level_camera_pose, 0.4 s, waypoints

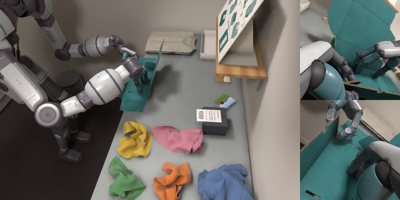R -114 905 1020, 7 100 -1, 20 -1 98, 72, tips 22 12 153, 30 104 155, 6 104 155. L -191 889 1161, -7 43 -90, -100 3 9, 20, tips 21 -37 153, 30 -77 155, 6 -78 155. Base. Camera 1728, -5 71 70, 100 7 0
R472726505507600499520499598072t500500500i500500500m500500500 L452722540493543410400503509020t500500500i500500500m500500500 B500500500

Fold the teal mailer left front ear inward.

R471730505507600498519500598073t499501500i502504500m500500499 L458722556493543410400503509018t500499500m499500500
